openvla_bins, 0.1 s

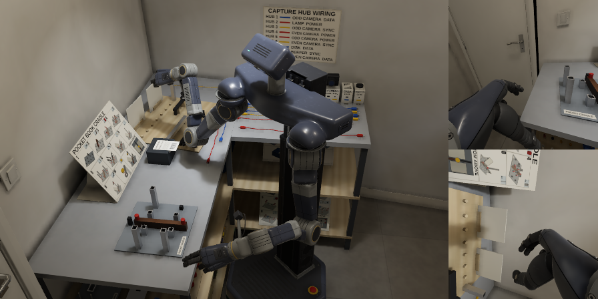R -306 -328 2112, -15 0 99, -98 12 -15, 39, tips 15 20 124, 23 73 125, 7 73 125, -10 40 66, -21 39 60. L -76 368 1430, -41 43 80, 87 -6 48, 96, tips 15 12 123, 23 -106 124, 6 -106 125, -10 -40 66, -21 -39 60. Base. Camera 1260, -5 -80 -60

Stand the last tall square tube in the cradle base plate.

130 122 136 128 130 131 103 128 128 128 128 128 128 128 128 128 128 128 128 128 128 128 128 128 128 128 128 128 255 128 128 128 128 128 128 128 128 128 128 128 128 128 128 128 128 128 128
